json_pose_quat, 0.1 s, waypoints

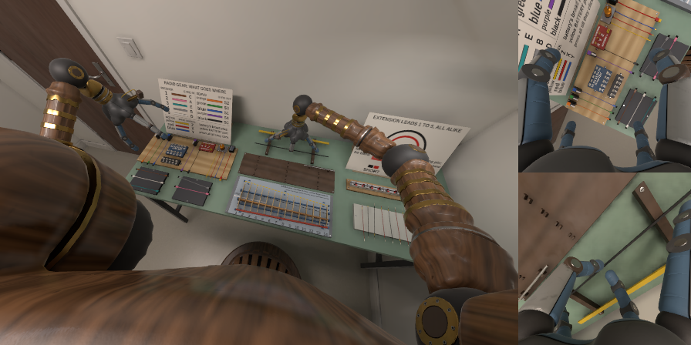R 738 -2 862, 0 0 -100, 100 2 0, 11, tips 0 -15 179, 144 0 159, 0 15 179, -140 0 163. L 520 633 1063, 21 -27 -94, -37 -91 18, 195, tips 0 110 179, 110 0 179, 0 -110 179, -110 0 179. Base. Camera 101 21 1635, 48 13 -87, 25 -97 0
{"right": {"position": [0.738, -0.002, 0.862], "rotation": [0.002, -0.701, -0.713, -0.001], "gripper": 0.011, "thumb": [0.000, -0.015, 0.179], "index": [0.144, 0.000, 0.159], "middle": [0.000, 0.015, 0.179], "ring": [-0.140, 0.000, 0.163]}, "left": {"position": [0.520, 0.633, 1.063], "rotation": [0.117, 0.969, -0.174, 0.128], "gripper": 0.195, "thumb": [0.000, 0.110, 0.179], "index": [0.110, 0.000, 0.179], "middle": [0.000, -0.110, 0.179], "ring": [-0.110, 0.000, 0.179]}, "base": [0.000, 0.000, 0.000]}

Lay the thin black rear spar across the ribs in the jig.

{"right": {"position": [0.737, -0.002, 0.856], "gripper": 0.012, "thumb": [0.000, -0.016, 0.179], "index": [0.146, 0.000, 0.158], "ring": [-0.145, 0.000, 0.158]}, "base": [0.001, 0.000, 0.001]}
